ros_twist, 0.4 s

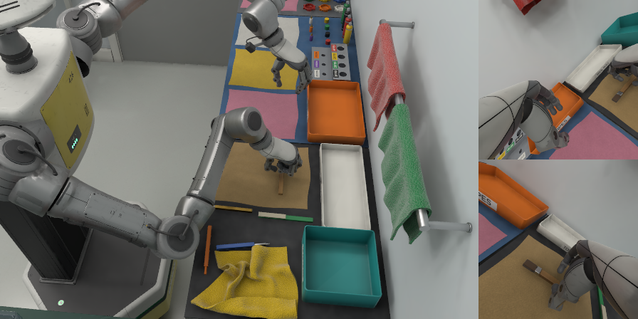R 668 46 23, 0 0 -100, 100 -4 0, 12, tips 16 31 122, 18 71 124, 7 47 80, -11 43 71. L 679 272 153, 0 0 -100, -96 28 0, 44, tips 14 -20 134, 25 -81 135, 6 -81 135, -11 -82 131. Base. Camera 608 -766 1036, -5 64 -77, 100 7 0

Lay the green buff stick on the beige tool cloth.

right_twist: {linear: {x: 0.002, y: -0.037, z: 0.035}, angular: {x: 0.00, y: 0.00, z: 0.39}}
right_gripper: {position: 0.012}
right_thumb: {thumb_x: 0.000, thumb_y: 0.000, thumb_z: 0.000}
right_index: {index_x: 0.000, index_y: 0.000, index_z: 0.000}
right_middle: {middle_x: 0.000, middle_y: 0.000, middle_z: 0.000}
right_ring: {ring_x: 0.000, ring_y: 0.000, ring_z: 0.000}
left_twist: {linear: {x: 0.000, y: 0.000, z: 0.000}, angular: {x: 0.00, y: 0.00, z: 0.00}}
left_gripper: {position: 0.045}
left_thumb: {thumb_x: 0.000, thumb_y: 0.000, thumb_z: 0.000}
left_index: {index_x: 0.000, index_y: 0.000, index_z: 0.000}
left_middle: {middle_x: 0.000, middle_y: 0.000, middle_z: 0.000}
left_ring: {ring_x: 0.000, ring_y: 0.000, ring_z: 0.000}
cmd_vel: {linear: {x: 0.000, y: 0.000}, angular: {z: 0.000}}
